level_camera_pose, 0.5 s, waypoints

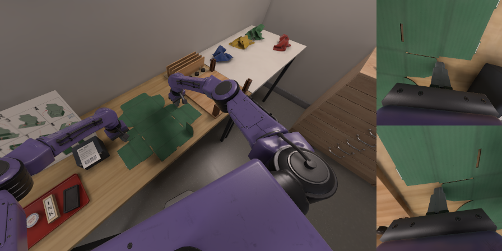R -76 680 599, -8 99 11, -74 2 -67, 0. L -358 682 342, -1 100 -1, -74 -1 -68, 0. Base. Camera 694, 0 84 54, 100 0 0
R481670400492599511426502433000 L411671335499600499426499432000 B500500500

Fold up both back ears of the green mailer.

R477663396490599510426500432000 L411663336500600500426500433000 B500500501
